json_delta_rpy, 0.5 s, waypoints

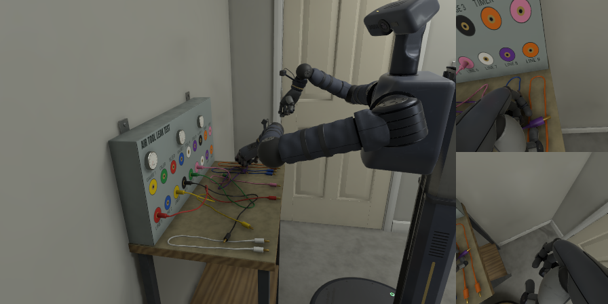R 466 -303 1050, -8 52 -85, 70 -58 -42, 11, tips 17 28 106, 17 66 108, 6 43 74, -10 40 66, -22 39 60. L 592 -100 871, 20 -33 -92, -86 -51 0, 11, tips 17 -28 106, 18 -65 108, 6 -44 74, -10 -40 66, -21 -39 60. Base. Camera 170 988 1369, 40 -85 -35, -91 -41 -5

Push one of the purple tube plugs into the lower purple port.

{"right": {"position": {"x": -0.2, "y": 1.2, "z": -0.5}, "thumb": {"thumb_x": -0.2, "thumb_y": -0.9, "thumb_z": -0.1}, "index": {"index_x": 0.0, "index_y": -0.4, "index_z": -0.1}, "middle": {"middle_x": 0.0, "middle_y": 0.0, "middle_z": -0.2}, "little": {"little_x": 0.2, "little_y": -0.1, "little_z": 0.0}}, "left": {"position": {"x": 0.8, "y": -1.8, "z": -18.0}, "rotation": {"roll": -0.1, "pitch": -0.2, "yaw": 0.0}, "grip": 0.11, "thumb": {"thumb_x": 0.2, "thumb_y": 0.3, "thumb_z": -0.1}, "index": {"index_x": -0.2, "index_y": 0.8, "index_z": 0.2}, "middle": {"middle_x": -0.1, "middle_y": -0.1, "middle_z": 0.1}, "ring": {"ring_x": 0.0, "ring_y": 0.0, "ring_z": -0.2}, "little": {"little_x": 0.1, "little_y": 0.0, "little_z": 0.2}}}
